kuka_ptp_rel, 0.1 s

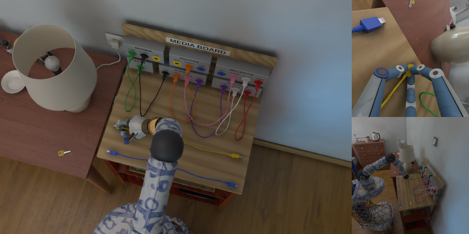R joints 10 55 10 105 -107 -46 88, 529 176 798, 11 77 -62, 90 19 38, 8, tips 0 -14 146, 6 4 143, -12 9 146. Torso joints 522. Base. Camera 92 -105 2248, 33 4 -94, 12 -99 0

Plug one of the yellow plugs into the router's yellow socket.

PTP_REL {A1 -0.03, A2 -0.25, A3 -0.03, A4 0.10, A5 -0.06, A6 -0.07, A7 0.18}
GRIP(0.0)
